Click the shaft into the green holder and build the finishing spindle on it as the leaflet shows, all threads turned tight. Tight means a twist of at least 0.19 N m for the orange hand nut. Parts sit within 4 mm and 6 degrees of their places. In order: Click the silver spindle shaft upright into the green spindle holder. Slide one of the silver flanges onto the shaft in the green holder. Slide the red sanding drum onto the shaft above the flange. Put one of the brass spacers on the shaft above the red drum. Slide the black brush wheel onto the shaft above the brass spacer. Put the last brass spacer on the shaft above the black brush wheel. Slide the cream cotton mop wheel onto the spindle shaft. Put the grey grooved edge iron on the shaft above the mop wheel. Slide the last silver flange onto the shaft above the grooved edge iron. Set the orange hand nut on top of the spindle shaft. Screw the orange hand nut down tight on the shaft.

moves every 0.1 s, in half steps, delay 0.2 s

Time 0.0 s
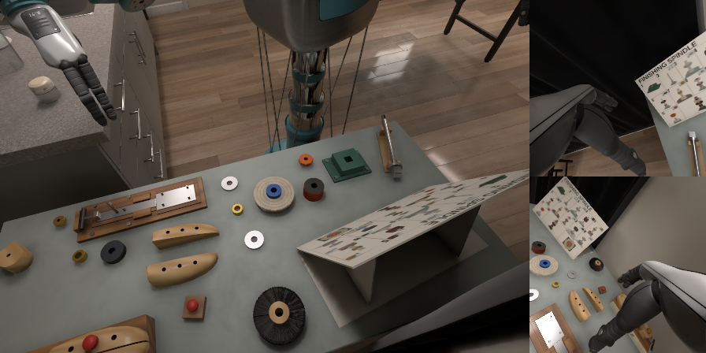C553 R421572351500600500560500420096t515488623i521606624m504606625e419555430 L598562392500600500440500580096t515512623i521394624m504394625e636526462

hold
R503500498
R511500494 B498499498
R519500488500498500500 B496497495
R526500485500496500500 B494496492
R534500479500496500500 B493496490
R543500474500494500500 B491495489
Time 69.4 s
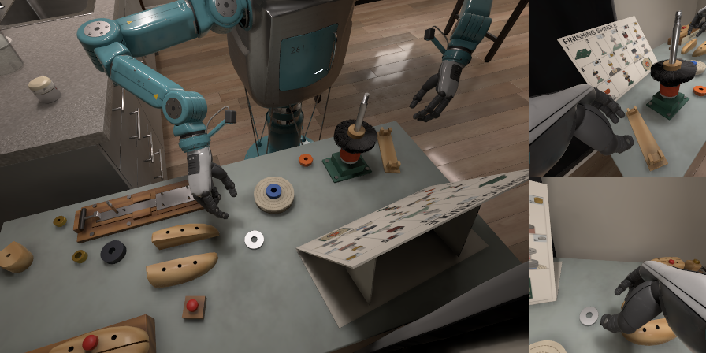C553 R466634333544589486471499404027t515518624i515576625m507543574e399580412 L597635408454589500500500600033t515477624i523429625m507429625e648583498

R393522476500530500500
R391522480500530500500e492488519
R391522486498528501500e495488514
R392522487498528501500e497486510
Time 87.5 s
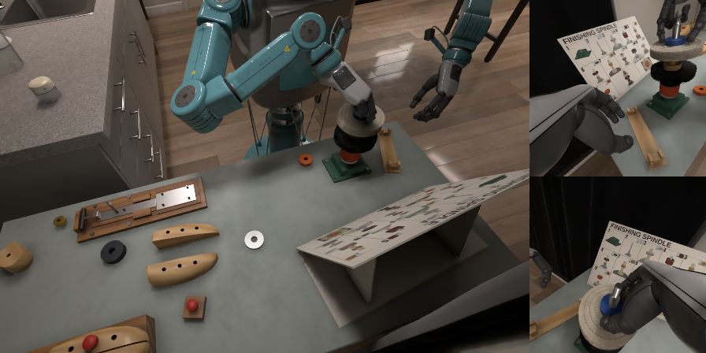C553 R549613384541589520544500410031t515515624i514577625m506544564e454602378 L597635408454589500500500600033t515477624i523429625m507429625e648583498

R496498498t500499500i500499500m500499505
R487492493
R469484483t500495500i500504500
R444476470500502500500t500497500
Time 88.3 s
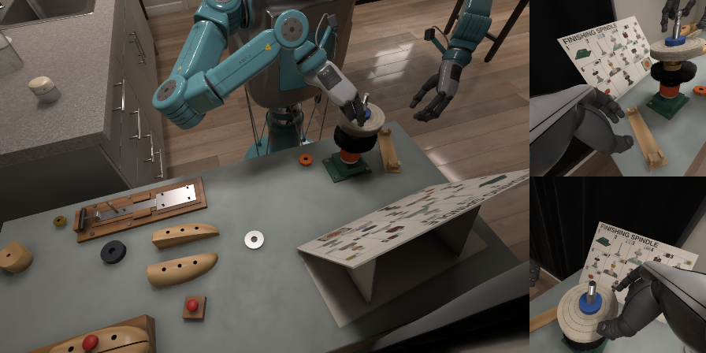C553 R538609377542589519541500409043t515507624i515586625m506543574e442598380 L597635408454589500500500600033t515477624i523429625m507429625e648583498

R418528429500524500500
R418530432500524500500
R418530432500524500500
R416530433500524500500
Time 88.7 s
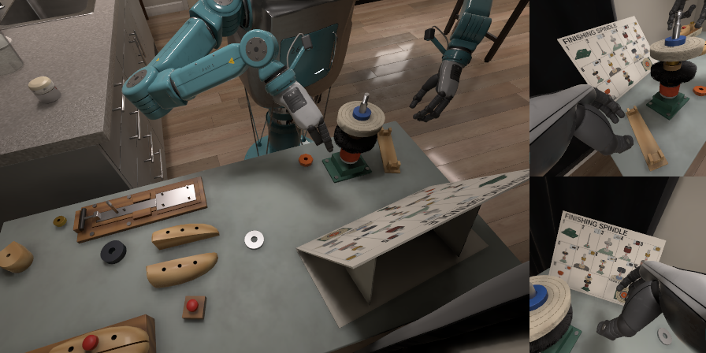C553 R520614362544589512526500404043t515507624i515587625m506543574e424597388 L597635408454589500500500600033t515477624i523429625m507429625e648583498

R413530436498524501500
R411532440500526503500
R411532443500526500500
R410530445500526500500
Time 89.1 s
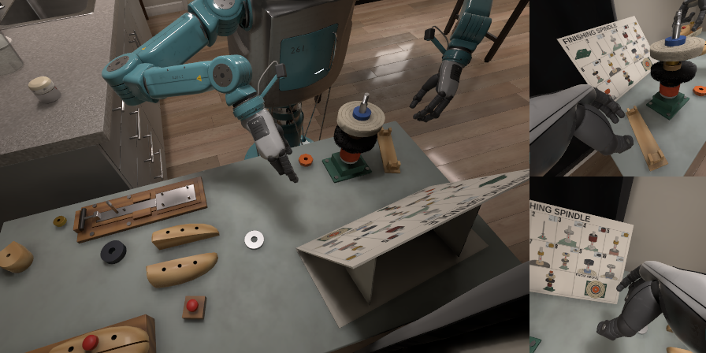C553 R502620348546589504509500400043t515507624i515587625m506543574e411593398 L597635408454589500500500600033t515477624i523429625m507429625e648583498

R407530451500526500500
R403532456500526500500
R399534464498528501500
R396534474498528501500
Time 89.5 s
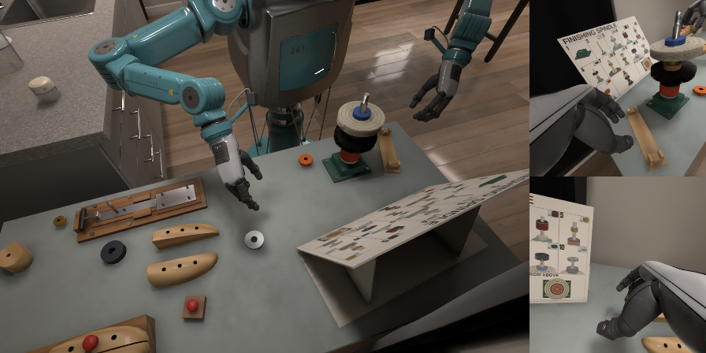C553 R483627336546589496490500400043t515507624i515587625m506543574e404587405 L597635408454589500500500600033t515477624i523429625m507429625e648583498

R396532486500528500500
R396530502500526500500
R394530513501526502500e480452546
R395530520501524502500e486458541
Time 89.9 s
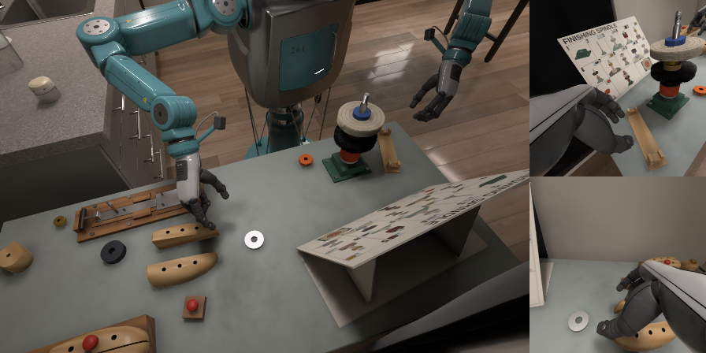C553 R461634330544589487470500404043t515507624i515587625m506543574e398579413 L597635408454589500500500600033t515477624i523429625m507429625e648583498

R395528518500524500500e488464540
R393530514500526500500
R392530504498526501500
R394530496500524503500
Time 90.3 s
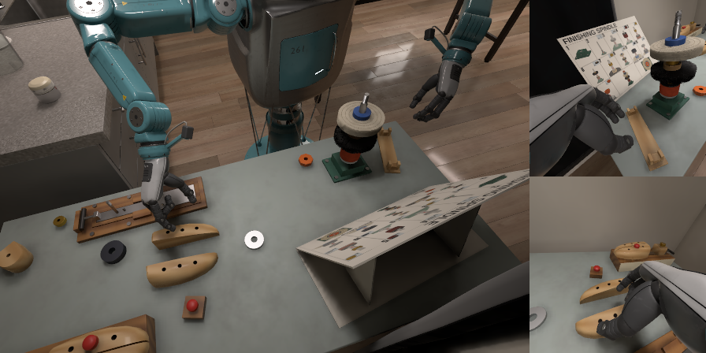C553 R438640333540589479454500411043t515507624i515587625m506543574e395569422 L597635408454589500500500600033t515477624i523429625m507429625e648583498

R394528490501524502500
R393528486500524500500
R397528484500524500500
R405526482501522502500
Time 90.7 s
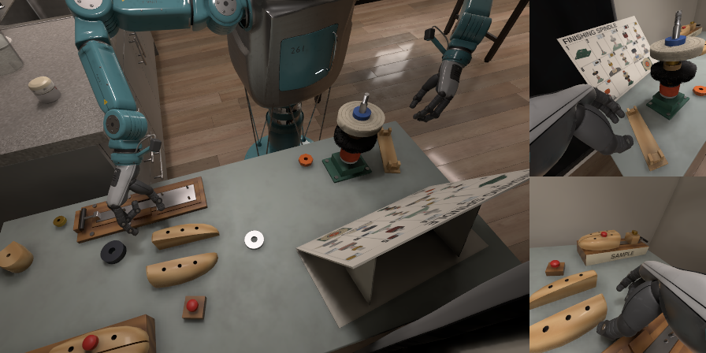C553 R415646332536589472438500421043t515507624i515587625m506543574e394567425 L597635408454589500500500600033t515477624i523429625m507429625e648583498

R421520483501520502500
R445514487498514501500
R468508492498508501500
R486502495
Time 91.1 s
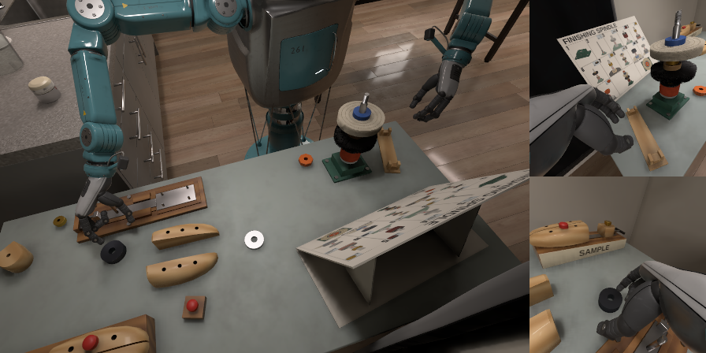C553 R395652328531589467427500432043t515507624i515587625m506543574e395570422 L597635408454589500500500600033t515477624i523429625m507429625e648583498

hold
hold
R501506492
R502514486
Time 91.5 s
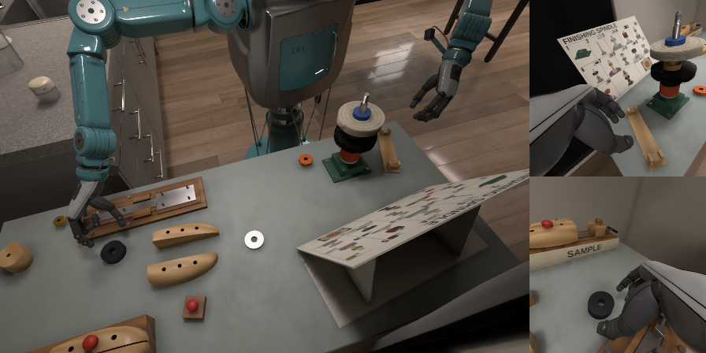C553 R391653327529589466424500435043t515507624i515587625m506543574e395571421 L597635408454589500500500600033t515477624i523429625m507429625e648583498

R502526476
R502532470
R503534475
R505530484t500504500i500498500
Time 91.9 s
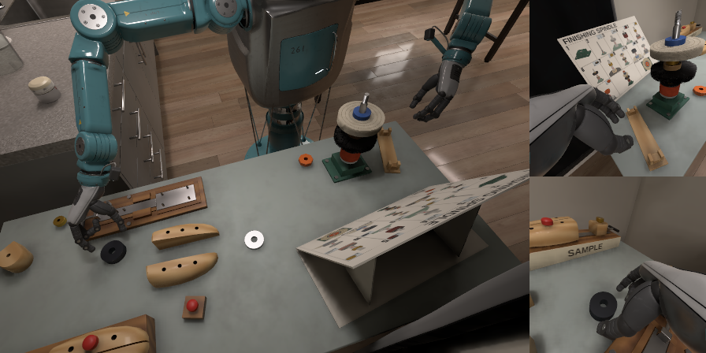C553 R391655324529589466424500435043t515507624i515587625m506543574e396575418 L597635408454589500500500600033t515477624i523429625m507429625e648583498

R503524490t500506500i500495500
R504520495
R500512497t500504500i500495500
Rt500503500i500495500
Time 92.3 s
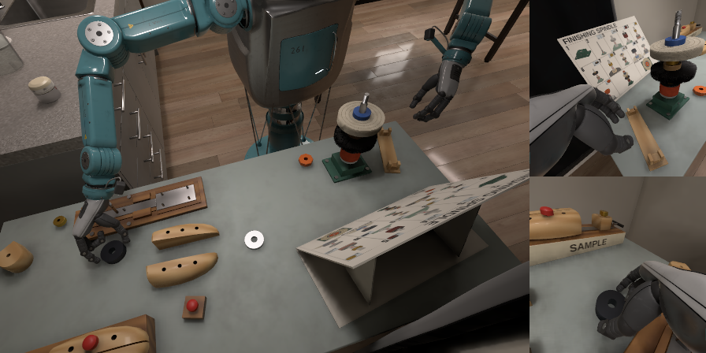C553 R392662320529589466424500434039t515510624i515585625m506543574e397581414 L597635408454589500500500600033t515477624i523429625m507429625e648583498

Rt500503500i500495500
Rt500500501i500499500
Rt500505500i501495500m500500499
Rt500510499i501490499m500500497
Rt500513498i501487498
Rm500500497
R502498499t500514498i501486498m500500497
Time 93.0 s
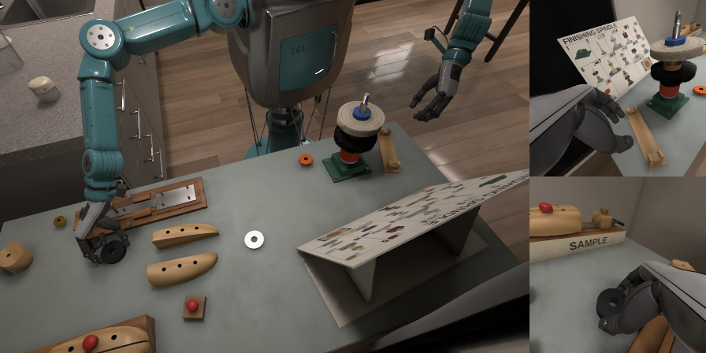C553 R392663320529589466424500435032t516514625i515579626m506543572e398582414 L597635408454589500500500600033t515477624i523429625m507429625e648583498

R504488499m500500497
R510472500500498500500m500500497
R533454500499492498500
R561442501499486498500m500500497
R582442502500482500500
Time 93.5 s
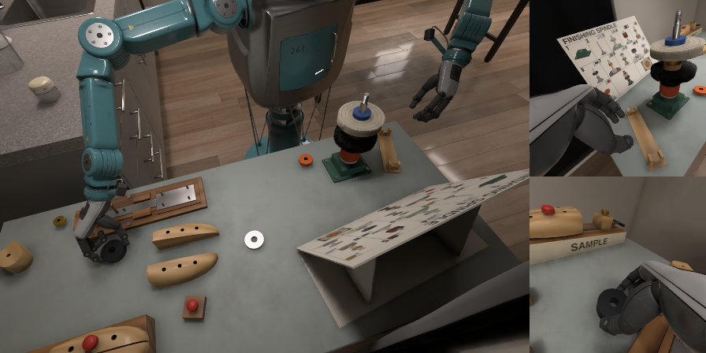C553 R393661320529589466425500434032t515514624i515578625m506543568e397581414 L596635407454589500500500600033t515477624i523429625m507429625e648583498

R594446501500480500500t502514498m500500497
R598450500500480500500
R600452502500478500500
R601452503502478499500m500501499
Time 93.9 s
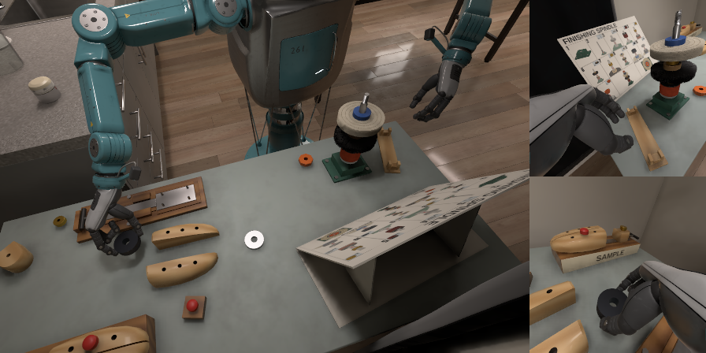C553 R409650320533589469433500426032t514514624i515578625m506543565e396575417 L597635408454589500500500600033t515477624i523429625m507429625e648583498

R601450503502478499500
R599450504500478497500
R599450507499478498500
R600452512500476500500
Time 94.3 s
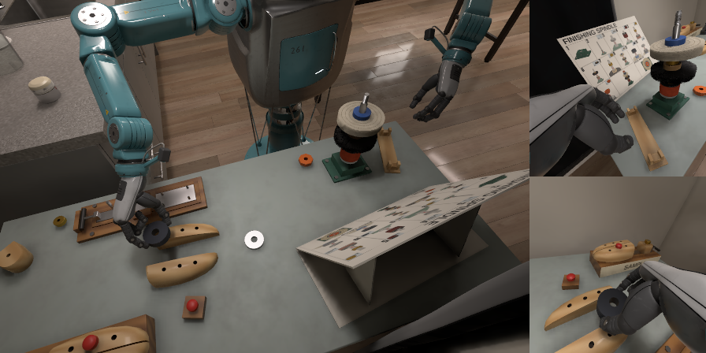C553 R431640321538589475445500416032t515514624i515578625m506544563e397575417 L597635408454589500500500600033t515477624i523429625m507429625e648583498

R599452514500476500500
R597452518500476500500
R598452523500478500500
R598452526500478497500
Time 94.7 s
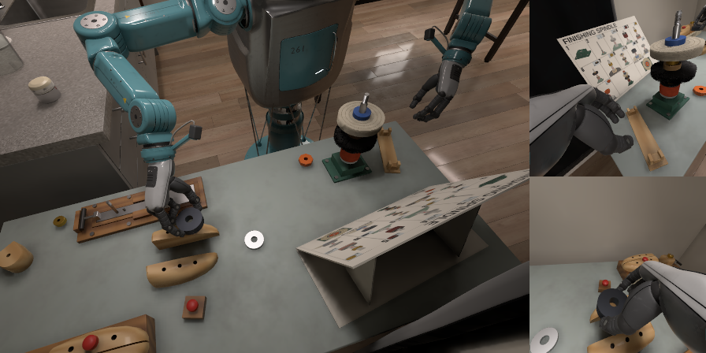C553 R452630323541589482460500408032t515515624i515578625m506544563e398578413 L597635408454589500500500600033t515477624i523429625m507429625e648583498

R596452530500476497500
R594452537500476500500
R593454539500476500500e531522461
R591454543500476500500e532516460
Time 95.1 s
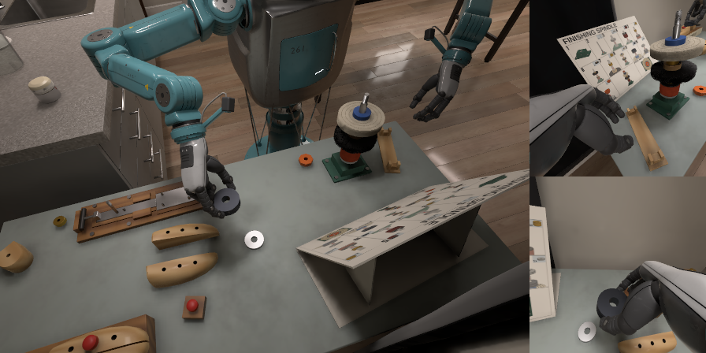C553 R473620329544589489476500403032t515515624i515578625m506544563e402584407 L597635408454589500500500600033t515477624i523429625m507429625e648583498

R588456549500476500500 Le499492496
R585458555502478499500
R583458559502478499500
R580460565500478500500
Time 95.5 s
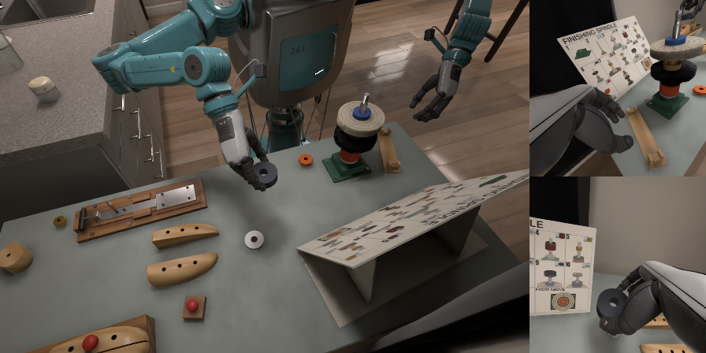C553 R492610339545589497493500400032t515515624i515578625m506544563e409589398 L597635408454589500500500600033t515477624i523429625m507429625e648583498

R578460569500478500500
R574462574500478500500
R574466577502476499500
R576472576502476499500
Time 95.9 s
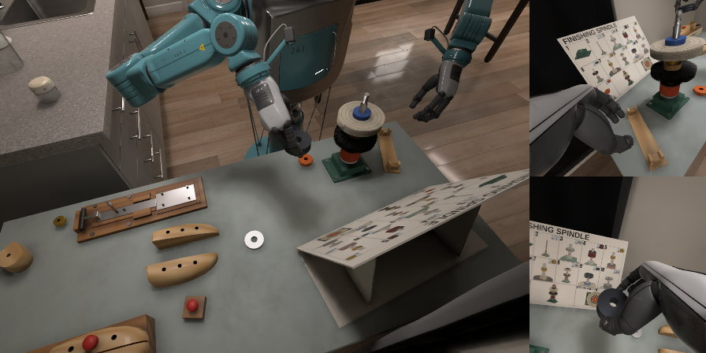C553 R509602353545589504509500400032t515515624i515578625m506544563e420591389 L597635408454589500500500600033t515477624i523429625m507429625e648582498

R578474572500478500500
R584478569500478500500
R587484564502478499500
R585494555502478499500
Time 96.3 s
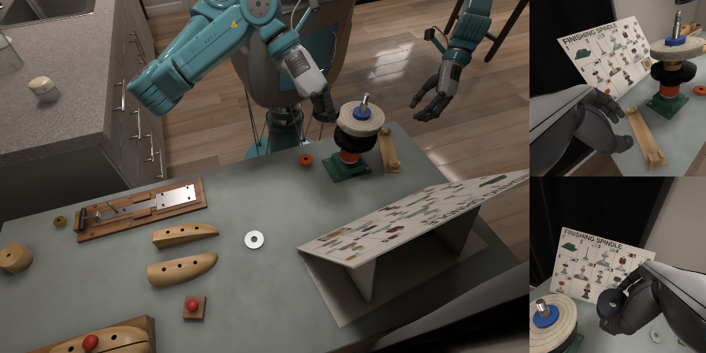C553 R525596369544589512525500403032t515515624i515578625m506544563e435591381 L597635408454589500500500600033t515477624i523429625m507429625e648582498

R577500544500482500500e573494484
R558502529499486498500
R538502516
R518500507502496499500
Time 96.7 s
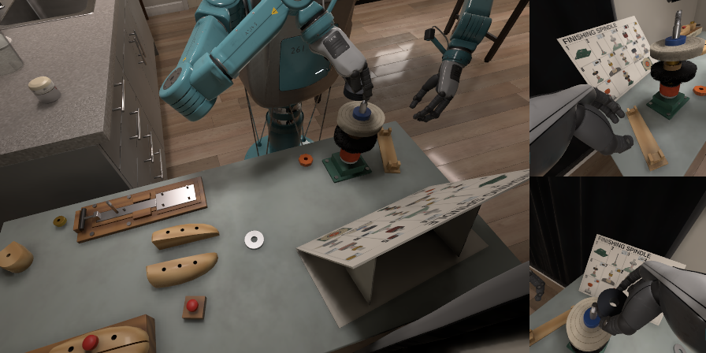C553 R543594381541589518540501408032t515515624i515578625m506544563e454589376 L597635408454589500500500600033t515477624i523429625m507429625e648582498

hold
hold
R500498500499500498500
hold
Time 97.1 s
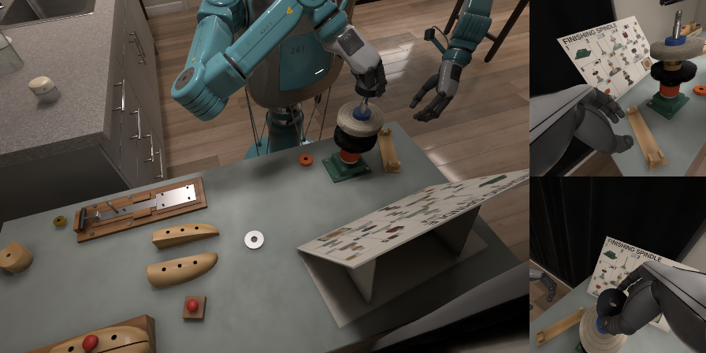C553 R548595384541589520543501410032t515515624i515578625m506544563e458590375 L597635408454589500500500600033t515477624i523429625m507429625e648582498

hold
R498506501
R501514502
R501522502
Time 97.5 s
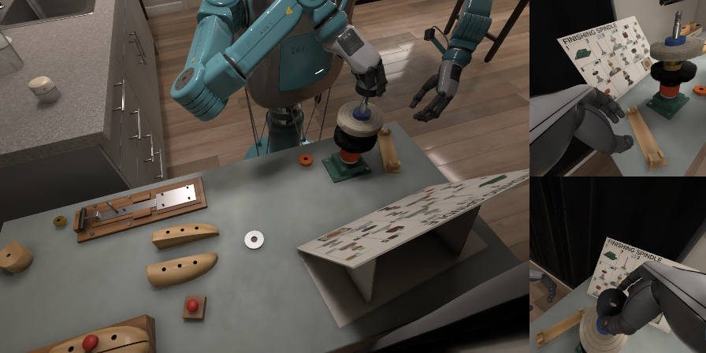C553 R549595384541589520544500410032t515515624i515578625m506544563e458590375 L597635408454589500500500600033t515477624i523429625m507429625e648582498

R501528502
R500532500
R500534500
R500534500
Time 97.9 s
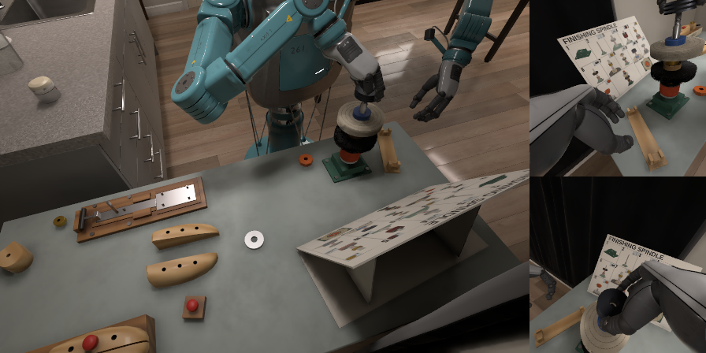C553 R549599384541589520543500410032t515515624i515578625m506544563e457593376 L597635408454589500500500600033t515477624i523429625m507429625e648582498

R500534500
R500528500
R500524500t502511499i501490499m500501500
R500514500t500504500i500496500m500501500
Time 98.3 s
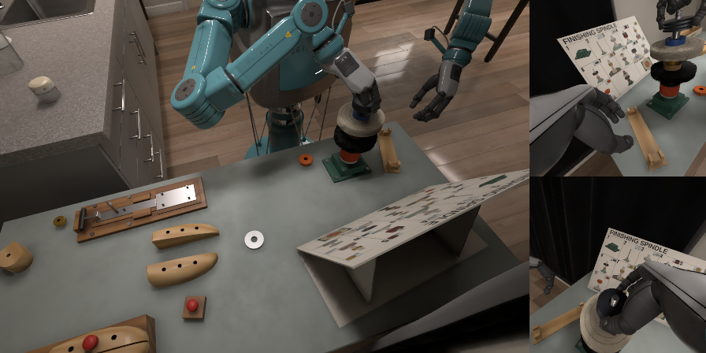C553 R549607384541589520544500410032t515515624i515578625m506544563e455597377 L597635408454589500500500600033t515477624i523429625m507429625e648582498

Rt500499500i500501500m500499500
R498500501t500499500i500501500m500499500
Rt500498500i500502500
Rt500498500i500502500
Rt500495500i500505500m500500502
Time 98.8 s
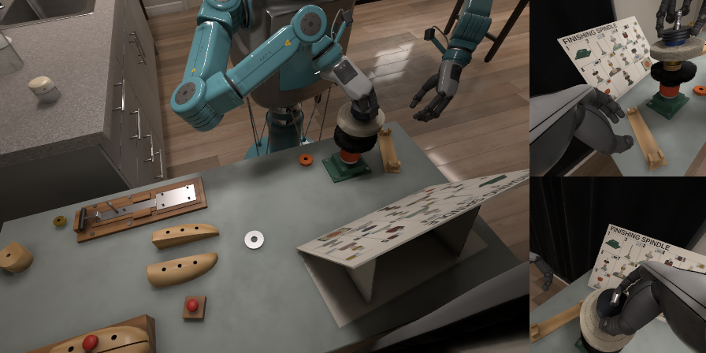C553 R549610384542589520544500410034t515513624i515580625m506544563e454599377 L597635408454589500500500600033t515477624i523429625m507429625e648582498

Rt500495500i500505500m500500506
Rm500499507
hold
Rt500498500i500503500m500499503
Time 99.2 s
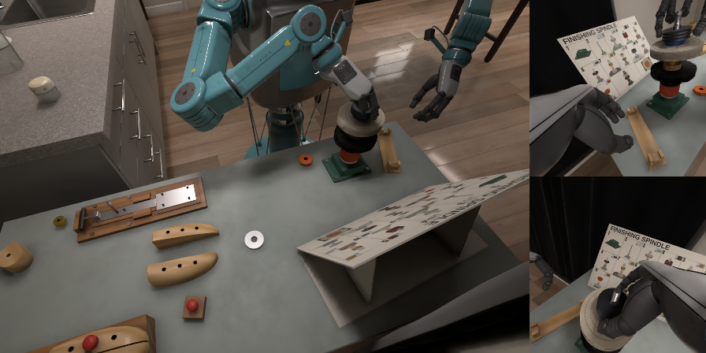C553 R549610384541589520543500410041t515508624i515585626m506544567e454599377 L597635408454589500500500600033t515477624i523429625m507429625e648582498

Rt500493500i500509500m500500503
Rt500486500i500515499m500500503
Rt501483499i501516498m500501503
hold
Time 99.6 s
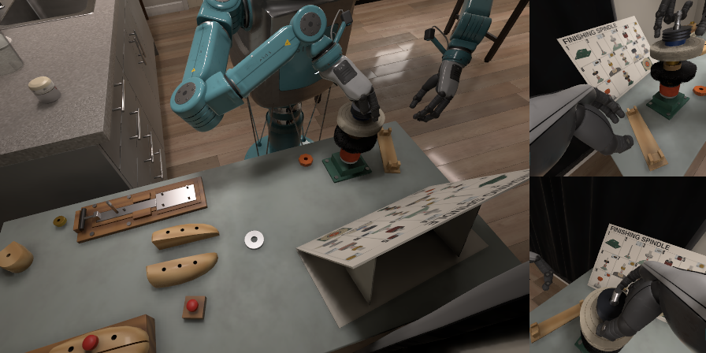C553 R549610384541589520543500410049t515503625i515592626m506543572e454599377 L597635408454589500500500600033t515477624i523429625m507429625e648582498

Rt500494498
Rt500498499
hold
hold
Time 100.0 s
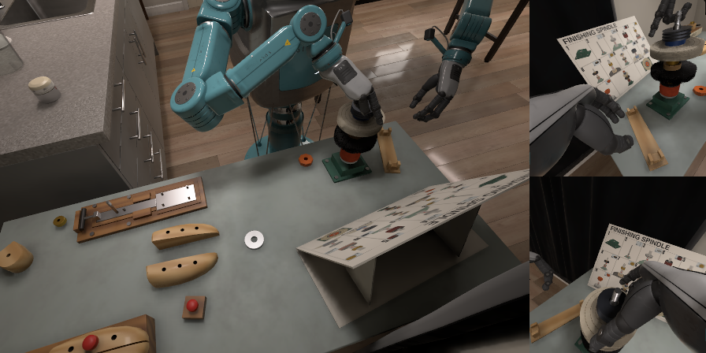C553 R549610384541589520543500410071t515489623i515605624m506544574e454599377 L597635408454589500500500600033t515477624i523429625m507429625e648582498

R491494495t500506502i500494502
R476486488t500513502i500487502
R453480475500502500500t500515500i500484498
R434484463500504500500t500512497i500488496
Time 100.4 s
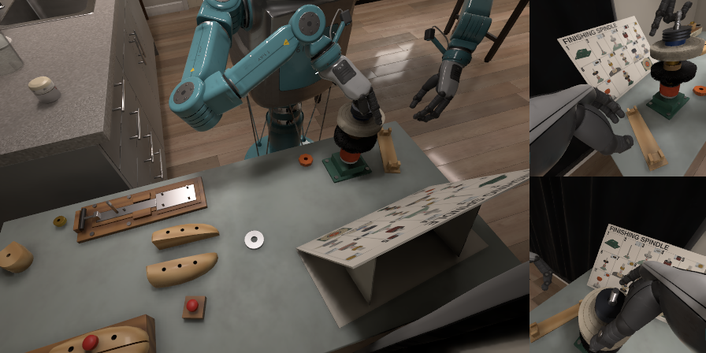C553 R547609383541589520543500410067t515491624i515602625m506544574e454599377 L597635408454589500500500600033t515477624i523429625m507429625e648582498

R423508453500510500500t500509492i500492491e411492525
R423536448500514500500i500496492e407500536
R426552446501516502500t499503495i499497494e409506542
R429558446501516502500t500502498i500499500
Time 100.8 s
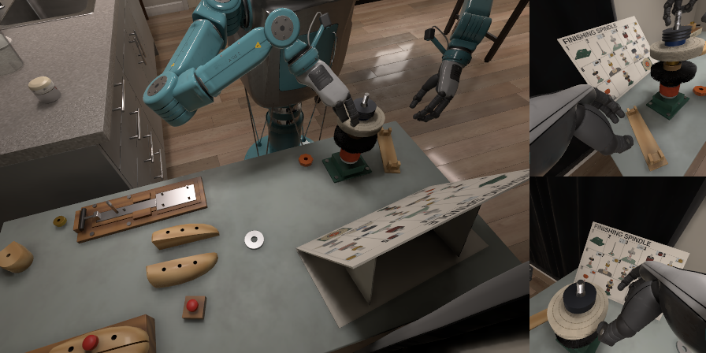C553 R534609375543589518539500408042t516508620i516585619m506544574e439597380 L597635408454589500500500600033t515477624i523429625m507429625e648582498

R429560446498516501500t500501497i500500499
R429560446498518501500t498501497
R427560448500518500500t500500498
R429560446500518500500
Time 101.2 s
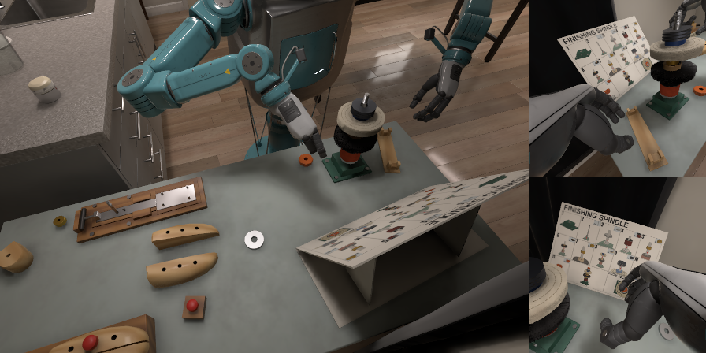C553 R518621363544589513528500404038t516510615i515583616m506544574e422598390 L597635408454589500500500600033t515477624i523429625m507429625e648582498

R427562445500518500500t501500500
R429562446500518500500
R429560446500518500500
R429560446498518501500
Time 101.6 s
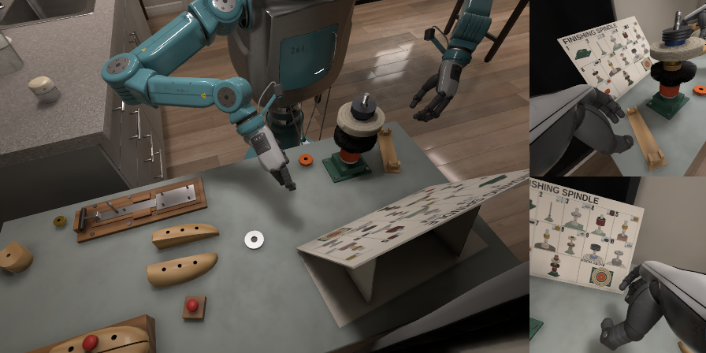C553 R503634351545589507515500401038t515510614i515583615m506544574e410596399 L597635408454589500500500600033t515477624i523429625m507429625e648582498

R429560446498518501500
R430560448500516500500
R435556452500516500500
R442550457498516501500
